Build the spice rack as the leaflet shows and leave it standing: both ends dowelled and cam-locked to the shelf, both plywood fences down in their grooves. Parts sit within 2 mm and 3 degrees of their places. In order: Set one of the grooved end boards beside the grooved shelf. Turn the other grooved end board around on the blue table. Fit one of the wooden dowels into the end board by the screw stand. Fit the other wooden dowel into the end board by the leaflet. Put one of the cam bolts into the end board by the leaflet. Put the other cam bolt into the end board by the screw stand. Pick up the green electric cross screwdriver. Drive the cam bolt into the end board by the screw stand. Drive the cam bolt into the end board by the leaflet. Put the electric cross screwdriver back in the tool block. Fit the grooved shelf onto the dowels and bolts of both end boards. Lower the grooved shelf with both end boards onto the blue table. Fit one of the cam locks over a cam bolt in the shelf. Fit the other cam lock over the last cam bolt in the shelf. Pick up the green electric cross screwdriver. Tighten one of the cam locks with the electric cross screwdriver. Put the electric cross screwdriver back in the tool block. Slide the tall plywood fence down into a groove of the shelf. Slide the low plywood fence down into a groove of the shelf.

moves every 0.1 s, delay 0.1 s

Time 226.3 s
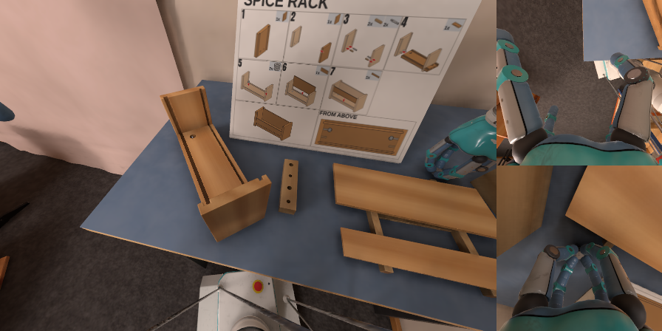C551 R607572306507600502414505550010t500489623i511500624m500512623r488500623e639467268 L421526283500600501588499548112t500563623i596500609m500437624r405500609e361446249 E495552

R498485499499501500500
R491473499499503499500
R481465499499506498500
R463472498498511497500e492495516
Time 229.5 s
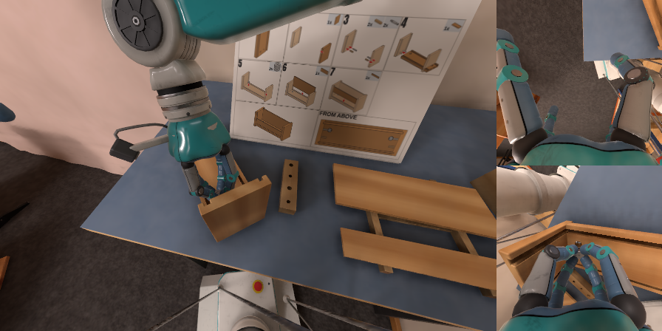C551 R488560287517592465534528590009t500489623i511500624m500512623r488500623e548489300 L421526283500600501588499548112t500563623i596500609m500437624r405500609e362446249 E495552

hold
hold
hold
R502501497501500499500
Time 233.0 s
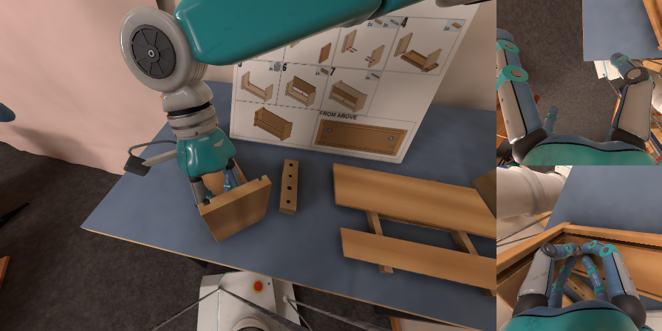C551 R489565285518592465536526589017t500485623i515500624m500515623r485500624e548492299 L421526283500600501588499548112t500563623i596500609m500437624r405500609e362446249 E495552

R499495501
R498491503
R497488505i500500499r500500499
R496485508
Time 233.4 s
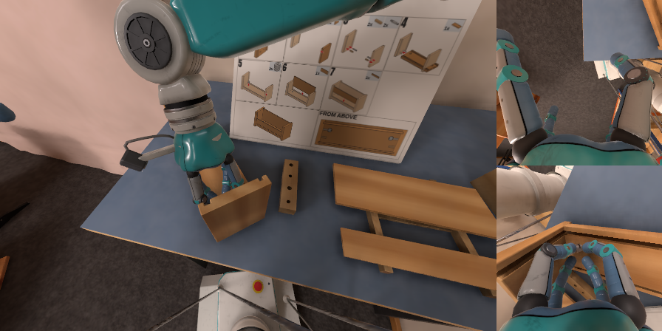C551 R489563286518592465536527589017t500485623i516500624m500515623r485500624e548491299 L421526283500600501588499548112t500563623i596500609m500437624r405500609e362446249 E495552

R496484508
R496486506
R498490505
R499495502
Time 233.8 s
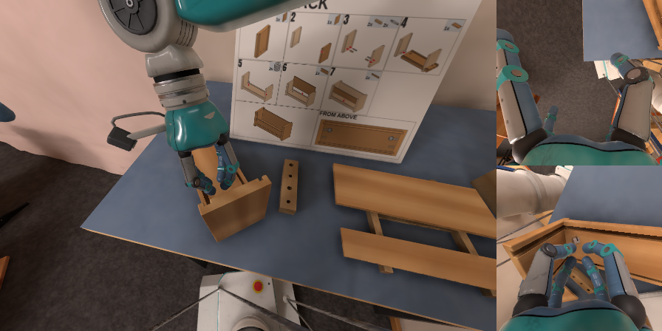C551 R487557290518592465536526589017t500485623i515500623m500515623r485500623e547488300 L421526283500600501588499548112t500563623i596500609m500437624r405500609e362446249 E495552

hold
hold
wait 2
R500501496498500499500
R499504493496500498500
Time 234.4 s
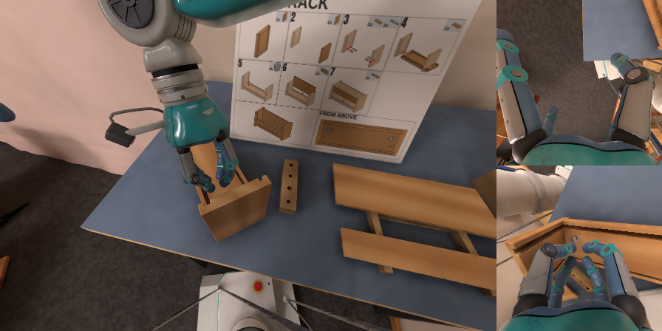C551 R487556290518592465536526589017t500485623i516500623m500515623r485500623e547487300 L421526283500600501588499548112t500563623i596500609m500437624r405500609e362446249 E495552

R499506491494499498500
R500506490493499498500
R500506491494499498500
R500507491495499498500
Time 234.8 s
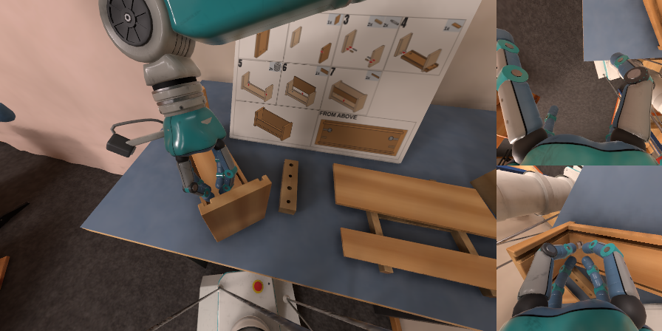C551 R487559287521588458537533587017t500485623i516500623m500515623r485500623e544491298 L421526283500600501588499548112t500563623i596500609m500437624r405500609e362446249 E495552

R500506494
R500505497
R501504498500500500500
R502503497
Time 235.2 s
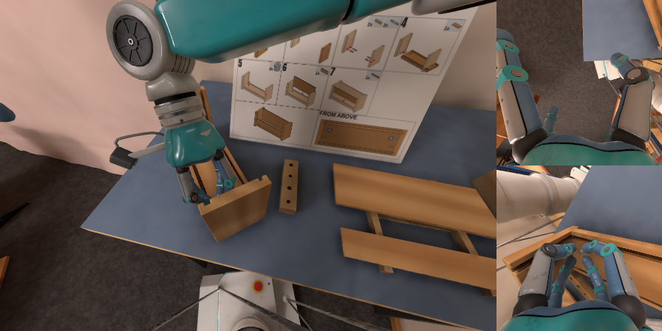C551 R487562284523586454537536586017t500485623i516500623m500515623r485500623e543493296 L421526283500600501588499548112t500563623i596500609m500437624r405500609e362446250 E495552

R502501497
R501500497
R501500498
R500501499
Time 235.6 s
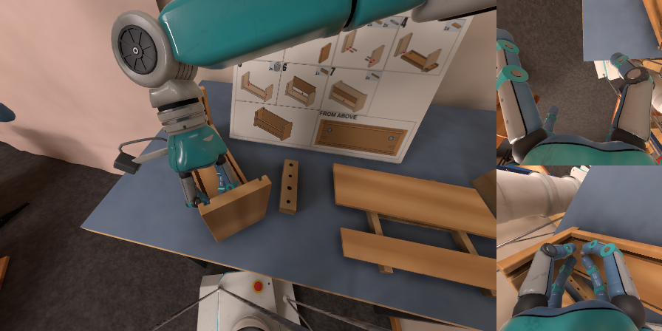C551 R487563283523586454537536586017t500485623i516500623m500515623r485500623e543494296 L421526283500600501588499548112t500563623i596500609m500437624r405500609e362446249 E495552

R500501499
R500501499
hold
R501500498
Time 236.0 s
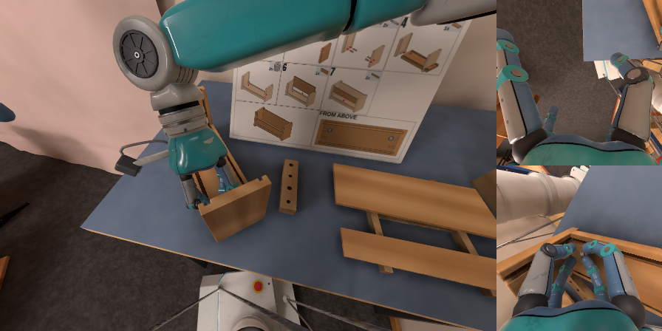C551 R487564283523586454537536586016t500485623i516500623m500515623r485500623e543495296 L421526283500600501588499548112t500563623i596500609m500437624r405500609e362446249 E495552

R501500498m500501501
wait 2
R500500499
R500499499
R499498500
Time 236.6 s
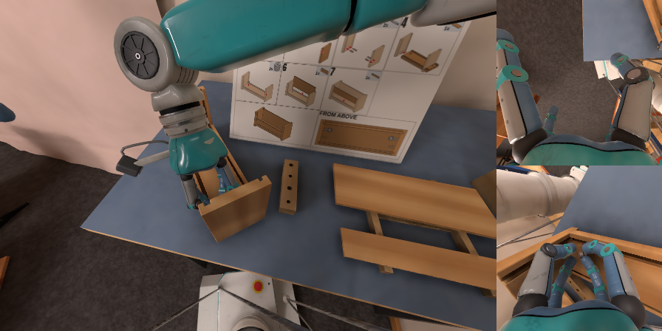C551 R488564283523586454537536586016t500485623i516500623m500514623r485500623e543495296 L421526283500600501588499548112t500563623i596500609m500437624r405500609e362446249 E495552

R499496500m500502501
R500495500m500501500
R500494500m500500499
R500492500m500499499
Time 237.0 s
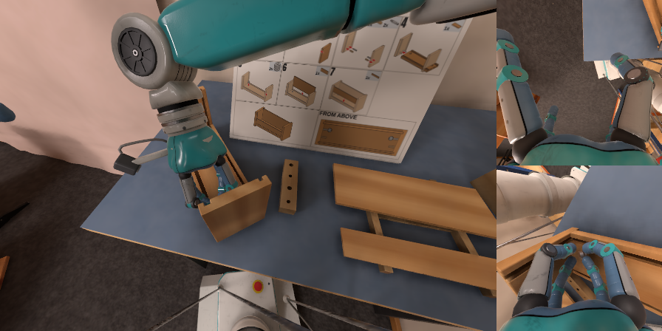C551 R487564283523586454537536586018t500485623i516500623m500516624r485500623e543494296 L421526283500600501588499548112t500563623i596500609m500437624r405500609e362446249 E495552

R500491502501500501500m500499500
R500490505503500502500
R500489509506500503500e506487508
R500489511508500503500
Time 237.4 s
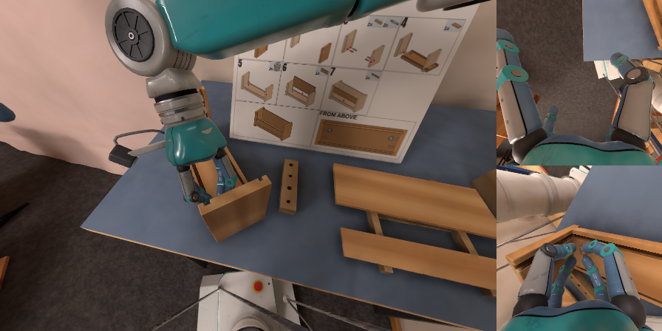C551 R487560285522587456536535586017t500485623i516500623m500515623r485500623e544492297 L421526283500600501588499548112t500563623i596500609m500437624r405500609e362446249 E495552

R500491510506500503500
R500493508504500502500
R500496504503500501500
hold
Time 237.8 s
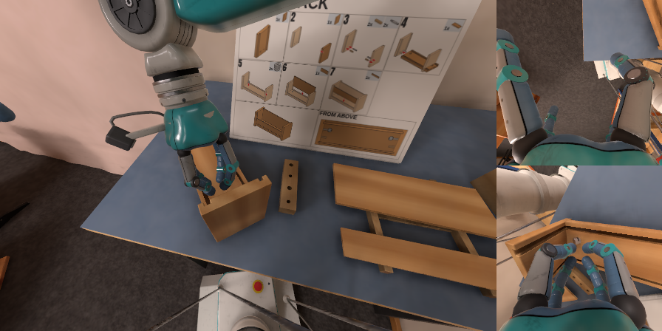C551 R487557289518592464535528589017t500485623i516500623m500515623r485500623e547488300 L421526283500600501588499548112t500563623i596500609m500437624r405500609e362446249 E495552

hold
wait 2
R501500496498500500500
R501502492497500499500
R502503489496500498500
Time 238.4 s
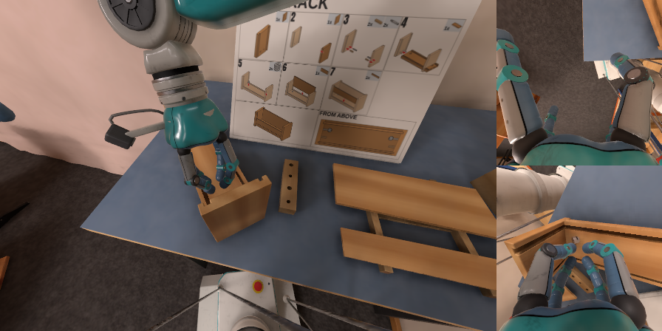C551 R487557289518592464535528589017t500485623i516500623m500515623r485500623e547488300 L421526283500600501588499548112t500563623i596500609m500437624r405500609e362446249 E495552

R502503488495499497500
R502503488495499497500
R502504488495500498500
R502504490496500498500
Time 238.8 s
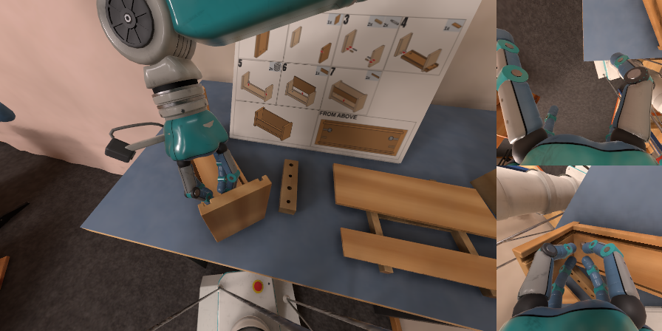C551 R488559284521588458535533588017t500485623i516500623m500515623r485500623e546490299 L421526283500600501588499548112t500563623i596500609m500437624r405500609e362446249 E495552

R501504492497500499500
R500503495
R500503498
R501503499
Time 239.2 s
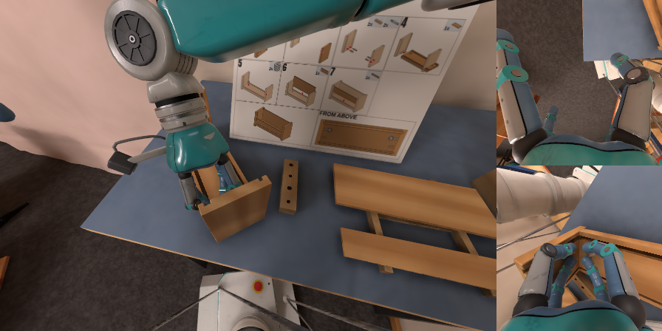C551 R488561281523586454536537586017t500485623i516500623m500515623r485500623e545493298 L421526283500600501588499548112t500563623i596500609m500437624r405500609e362446249 E495552

R501502499
R500501500r499500501
hold
R500500500
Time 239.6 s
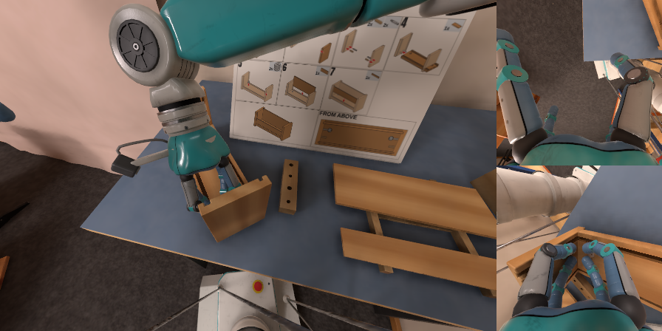C551 R489562281523586454536537586017t500485623i516500623m500515623r485500623e545494297 L421526283500600501588499548112t500563623i596500609m500437624r405500609e362446249 E495552

R499500500
R499500500
R500500501
R500500501
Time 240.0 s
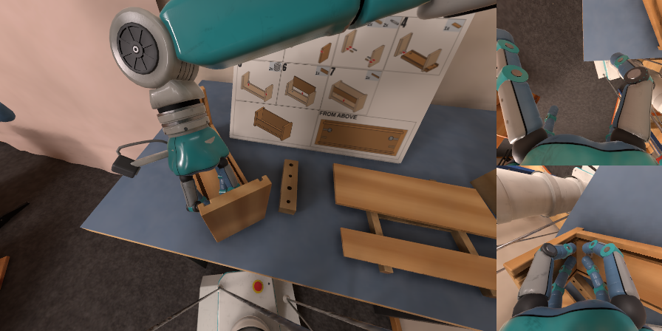C551 R488563281523586454536537586017t500485623i516500623m500515623r484500623e544494297 L421526283500600501588499548112t500563623i596500609m500437624r405500609e362446249 E495552

R499499501m500501500
hold
R500497500
R500494500
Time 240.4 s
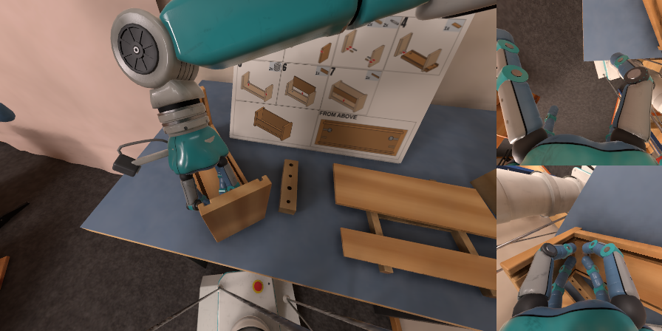C551 R488563282523586454536537586017t500485623i516500623m500515623r484500623e544494297 L421526283500600501588499548112t500563623i596500609m500437624r405500609e362446249 E495552

R500491501
R500491504502500500500
R500491507504500502500
R499491511506500503500
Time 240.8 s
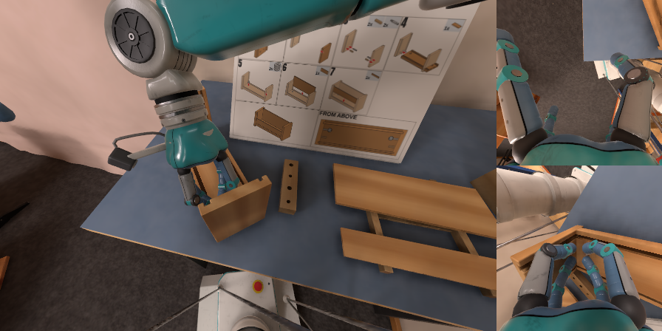C551 R488560283523586455536536586017t500485623i516500623m500515623r484500623e545492298 L421526283500600501588499548112t500563623i596500609m500437624r405500609e362446249 E495552

R499491513507500503500
R499493511506500503500
R499495507504500502500
R499496503502500501500
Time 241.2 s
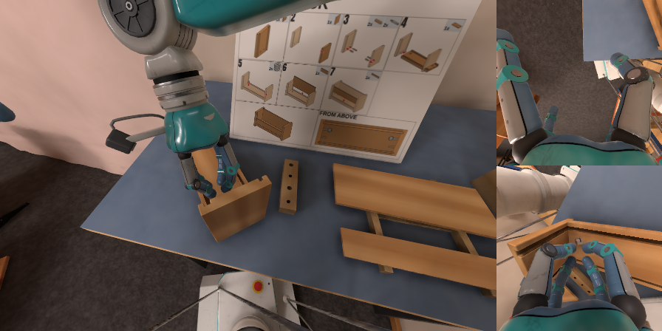C551 R487557289519591463534529589017t500485623i516500623m500515623r484500623e547489300 L421526283500600501588499548112t500563623i596500609m500437624r405500609e362446249 E495552

hold
R500499500
hold
hold
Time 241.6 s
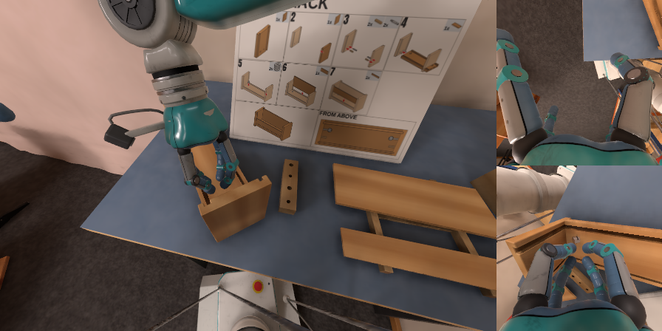C551 R487556290518592465534528590017t500485623i516500623m500515623r484500623e547488300 L421526283500600501588499548112t500563623i596500609m500437624r405500609e362446249 E495552

hold
R500502496498500499500
R499505493495500498500
R498508490493500496500
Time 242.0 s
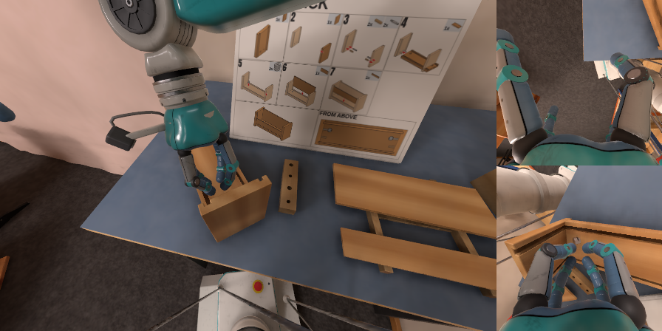C551 R487558289519591462534530589017t500485623i516500623m500515623r484500623e547488300 L421526283500600501588499548112t500563623i596500609m500437624r405500609e362446249 E495552

R498509490493500496500
R499508493495500497500
R500507496
R500507498
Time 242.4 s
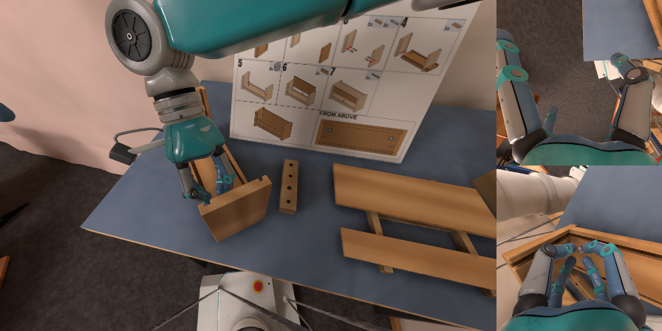C551 R486561285523586454536536586017t500485623i516500623m500515623r484500623e542493297 L421526283500600501588499548112t500563623i596500609m500437624r405500609e362446249 E495552

R501506499
R501504498
R501503498
R501501498
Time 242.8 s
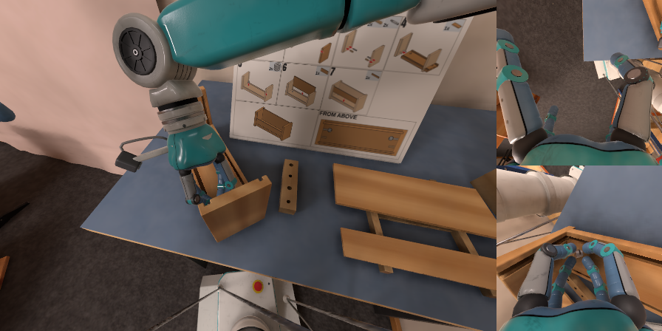C551 R487564285523586455536536586017t500485623i516500623m500515623r484500623e542494296 L421526283500600501588499548112t500563623i596500609m500437624r405500609e362446249 E495552

R501500498
R501499498
R501499498
R501499498
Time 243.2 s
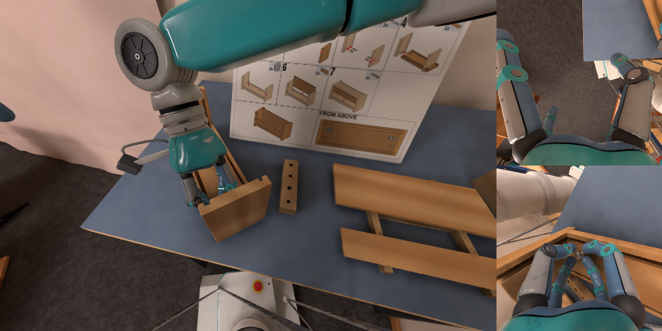C551 R487565284523586455536536586017t500485623i516500623m500515623r484500623e542495295 L421526283500600501588499548112t500563623i596500609m500437624r405500609e362446249 E495552

R501499498
R501499498
hold
R500499499
hold
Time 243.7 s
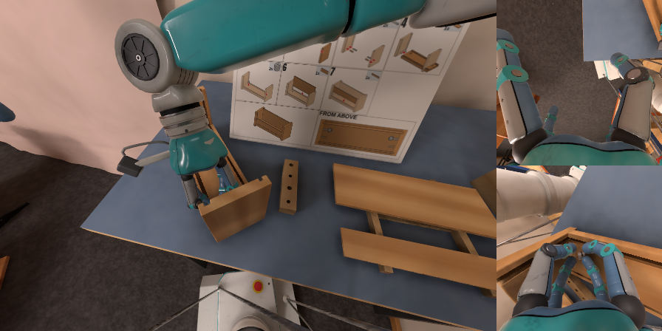C551 R487565284523586455536536586017t500485623i516500623m500515623r484500623e543495296 L421526283500600501588499548112t500563623i596500609m500437624r405500609e362446249 E495552

hold
hold
hold
R500499499499500500500
R500500499
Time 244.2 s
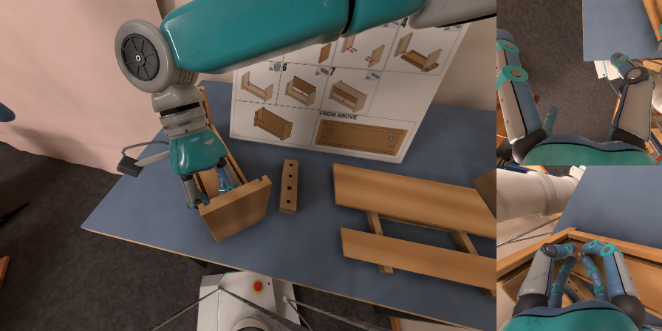C551 R487565284523586455536536586017t500485623i516500623m500515623r484500623e543495296 L421526283500600501588499548112t500563623i596500609m500437624r405500609e362446249 E495552

R500500498
hold
R501500497i500500501
Re499498501
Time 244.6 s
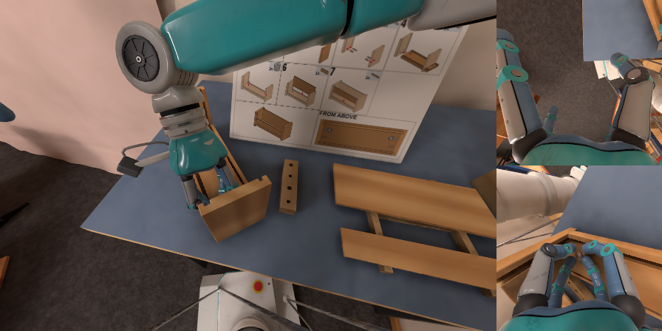C551 R487565283523586454536536586017t500485623i515500623m500515623r484500623e542495295 L421526283500600501588499548112t500563623i596500609m500437624r405500609e362446249 E495552

R501500497m500500501
hold
hold
hold
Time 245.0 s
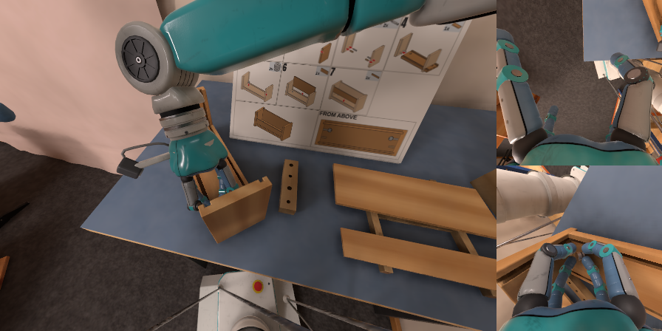C551 R487565283523586454536536586017t500485623i514500623m500515623r484500623e542495296 L421526283500600501588499548112t500563623i596500609m500437624r405500609e362446249 E495552

hold
Ri501500501
hold
Ri502500501m500501501
Ri502500500
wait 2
R500500497
R499499497i502500501
hold
Ri500500501
R502500499i499500500
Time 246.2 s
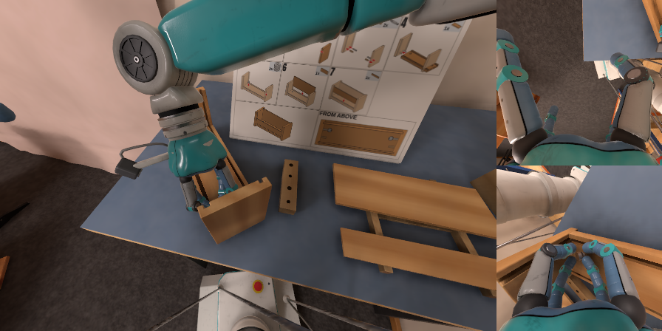C551 R487565283523586454536536586017t500485623i516500623m500516624r484500623e542495296 L421526283500600501588499548112t500563623i596500609m500437624r405500609e362446249 E495552

R503500500
R503500501
Rm500501500
R499500499
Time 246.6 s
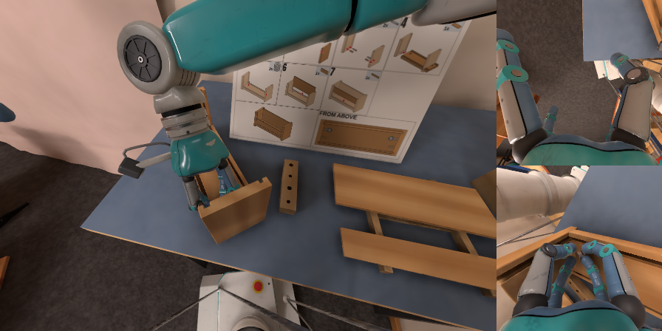C551 R488565283523586454536537586016t500485623i515500623m500515623r484500623e543495296 L421526283500600501588499548112t500563623i596500609m500437624r405500609e362446250 E495552

R497499497
R497499497i501500500
hold
R501499500m500501500
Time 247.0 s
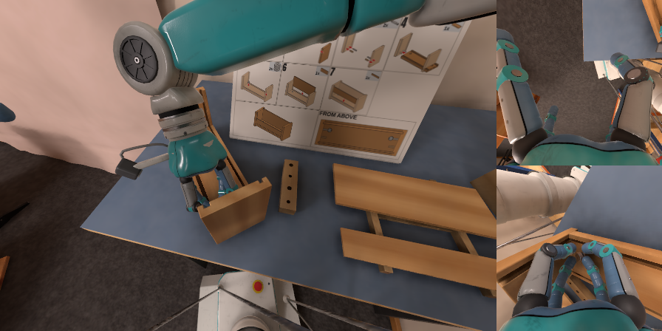C551 R487565282523586454536536586017t500485623i515500623m500515623r484500623e542495296 L421526283500600501588499548112t500563623i596500609m500437624r405500609e362446249 E495552

R503499501
R503499501
R502499500
R500499499
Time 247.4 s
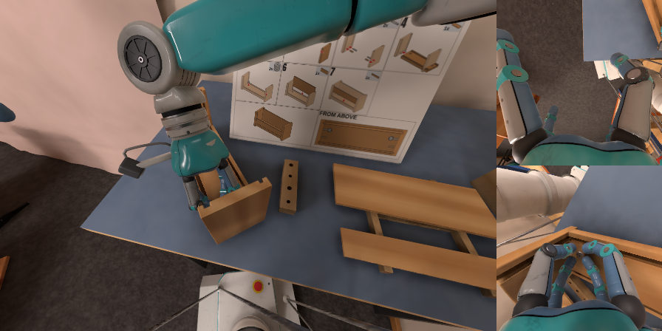C551 R488565283523586454536537586017t500485623i515500623m500516623r484500623e543495296 L421526283500600501588499548112t500563623i596500609m500437624r405500609e362446249 E495552

R498499498
hold
hold
Rm500500501
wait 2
R500498499
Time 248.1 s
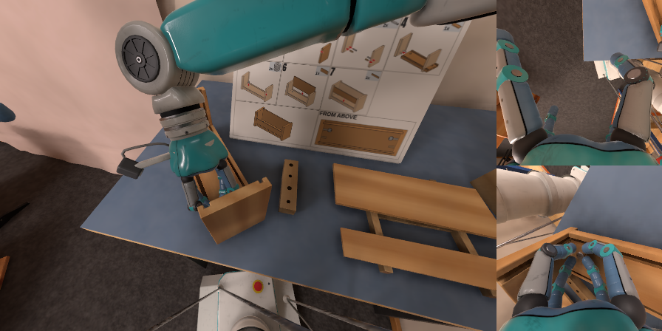C551 R488565283523586454536536586017t500485623i515500623m500516623r484500623e543495296 L421526283500600501588499548112t500563623i596500609m500437624r405500609e362446249 E495552

R499496498
R500494497
R501494496
R502496494m500498499
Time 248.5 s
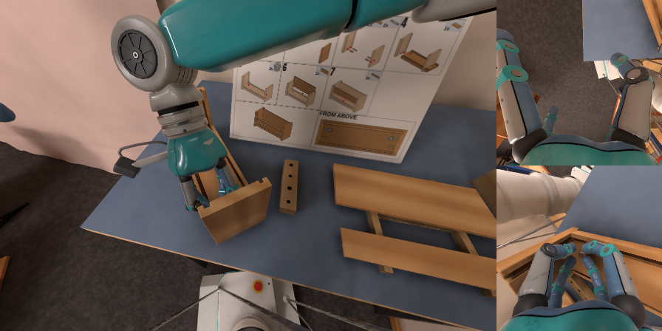C551 R488564282523586454536537586018t500485623i515500623m500517624r484500623e543494296 L421526283500600501588499548112t500563623i596500609m500437624r405500609e362446249 E495552

R503498493
R502500495
R501502498
R501503498
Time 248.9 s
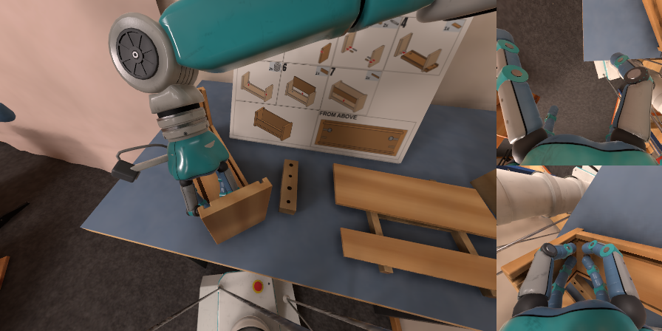C551 R488563280523586454536536586017t500485623i515500623m500516624r485500623e544494297 L421526283500600501588499548112t500563623i596500609m500437624r405500609e362446249 E495552

R501503498
R500504498r499500500
R500504498
R500503499
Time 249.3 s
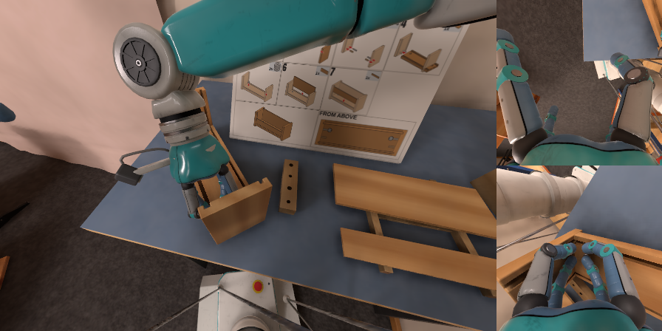C551 R488565280523586454536537586015t500485623i515500623m500514622r486500623e544495296 L421526283500600501588499548112t500563623i596500609m500437624r405500609e362446249 E495552

Rm500503501
R501502499
Rm500505502r498500500
Ri502500501
Ri503500502m500506503
R501498498m500507503r498500501
R501495499m500508503
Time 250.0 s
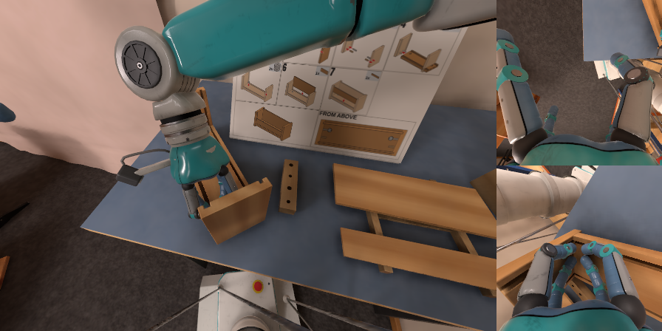C551 R488566280523586454536537586014t500485623i514500622m500512621r485500622e544495296 L421526283500600501588499548112t500563623i596500609m500437624r405500609e362446250 E495552

R500492500i503500501m500507503
R500489503501500500500i501500500m500506502
R499488508504500502500i499500499m500499500r498500501
R498488512505500503500m500496499r500500501
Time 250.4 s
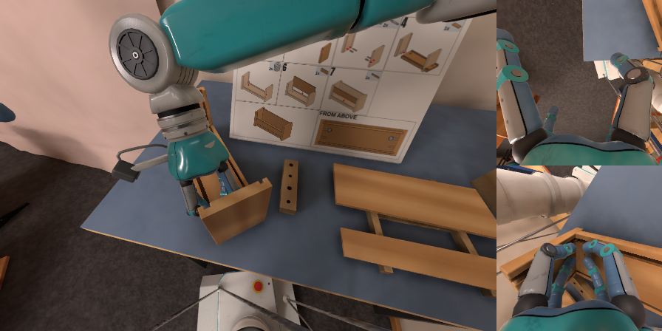C551 R488563281523586454536536586021t500485623i516500624m500519625r484500623e545494297 L421526283500600501588499548112t500563623i596500609m500437624r405500609e362446250 E495552

R498488513506500503500r501500500
R498489513506500503500m500497499
R499491511505500502500
R499494507503500501500
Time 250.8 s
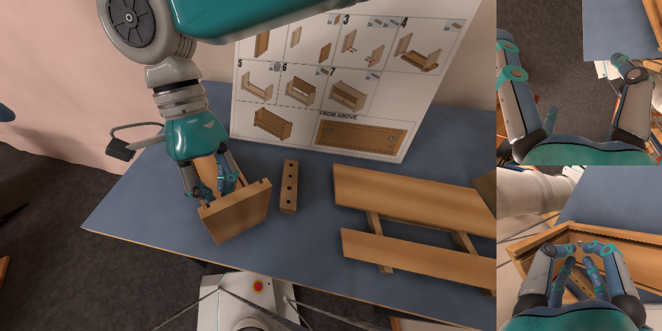C551 R487558287519591462534530589018t500485623i515500623m500516624r484500624e547490300 L421526283500600501588499548112t500563623i596500609m500437624r405500609e362446249 E495552

R499496504502500501500
hold
hold
hold
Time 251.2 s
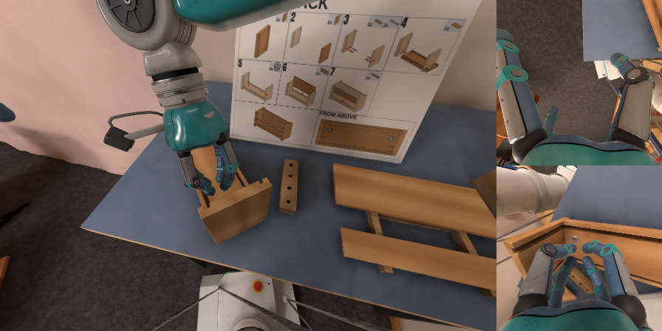C551 R487557289518592465534528590017t500485623i515500623m500516624r484500624e547488300 L421526283500600501588499548112t500563623i596500609m500437624r405500609e362446249 E495552

hold
R501501495498500499500
R502503490497500499500
R503505486497500498500e499505498
R503505484496500498500e499504498
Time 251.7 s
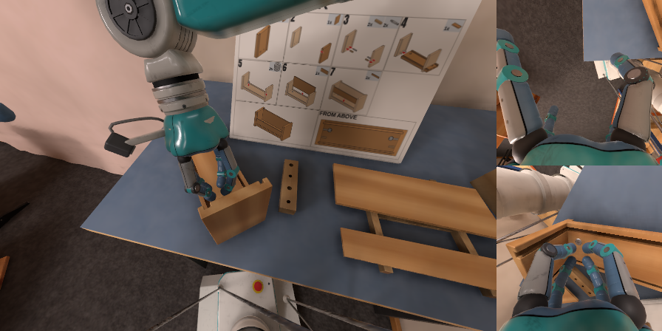C551 R488558286519591462534530589017t500485623i515500623m500516624r484500624e547489300 L421526283500600501588499548112t500563623i596500609m500437624r405500609e362446249 E495552

R503505483495500498500
R503506485496500498500
R502506490
R501506495499500499500
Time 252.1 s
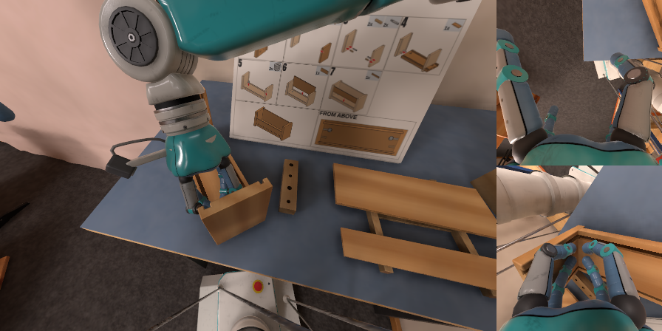C551 R489561280522588457535534587017t500485623i515500623m500516624r485500623e547492299 L421526283500600501588499548112t500563623i596500609m500437624r405500609e362446249 E495552

R500506497
R500505498
R501504499
R501504499r498500500
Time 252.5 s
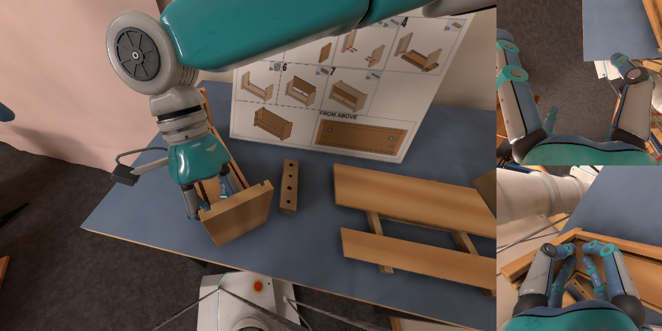C551 R489564279522587456535534587017t500485623i515500623m500516624r486500623e546494297 L421526283500600501588499548112t500563623i596500609m500437624r405500609e362446249 E495552

R500504499
R500503499
R500503499r497500501
R500503499
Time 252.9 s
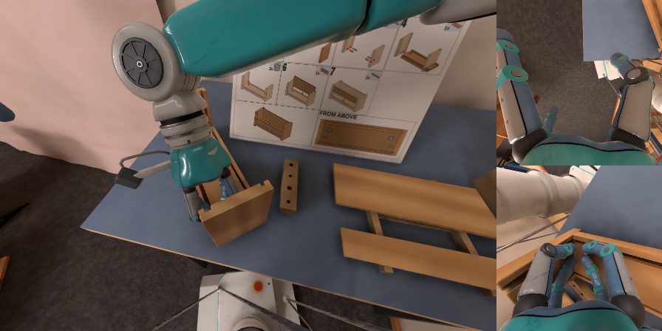C551 R489565279522587456535534587015t500485623i515500623m500513622r486500622e545495297 L421526283500600501588499548112t500563623i596500609m500437624r405500609e362446249 E495552

Ri501500501m500503501
Rm500505502
Rr498500501
Ri503500502m500506503
Rm500507503
Ri504500502m500508503r498500501
Rm500508504
Ri505500502m500509504
R502501499t500504500i500500502m500502503r503500500
R504498500t500503499i498500499m500499500r505500498
R507495502t500506497i492500496m500494497r510500495
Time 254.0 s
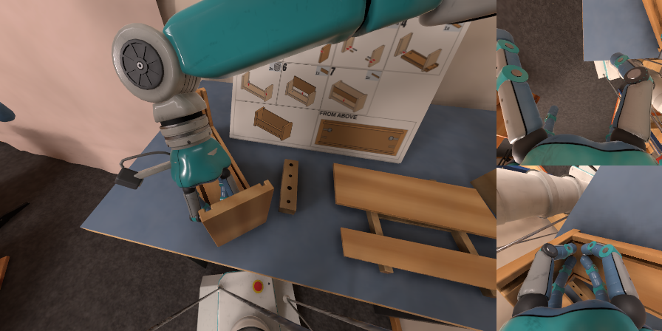C551 R489565279522587456535535587012t500487623i513500623m500512622r485500623e545495297 L421526283500600501588499548112t500563623i596500609m500437624r405500609e362446249 E495552

R509491505500501500500t500507497i490500495m500491496r511500495
R508488506
R506493504t500498502i503500503m500503503r497500503
R503500501t500499501i501500501m500501501r499500501
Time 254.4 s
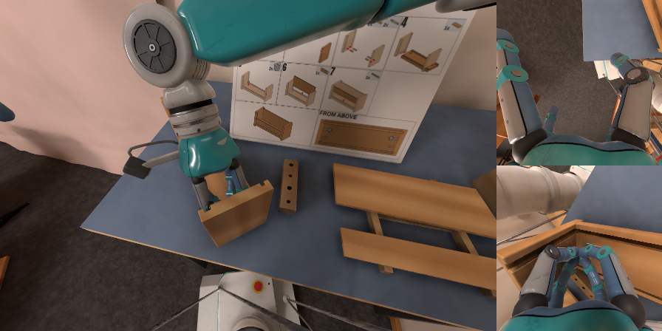C551 R492562281522587456536535587002t500492621i507500620m500508621r493500620e549493299 L421526283500600501588499548112t500563623i596500609m500437624r405500609e362446249 E495552

R501504499t500497501i504500502m500503501r496500502
R500505499t500499501i502500501m500502501r498500501
R500504500
R500503500i501500501r499500501
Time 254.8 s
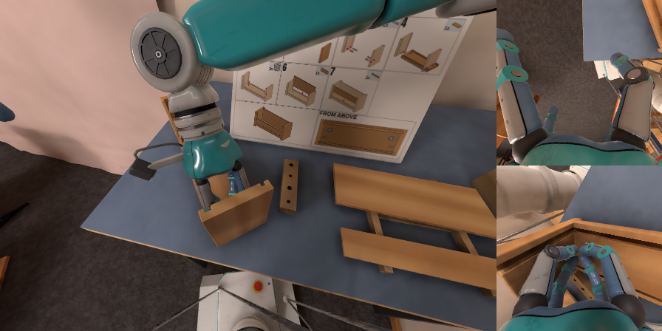C551 R493564282522587456536535587008t500489623i511500622m500511622r490500622e550494299 L421526283500600501588499548112t500563623i596500609m500437624r405500609e362446249 E495552

R500503499
R500503499
R501502499
R501502499
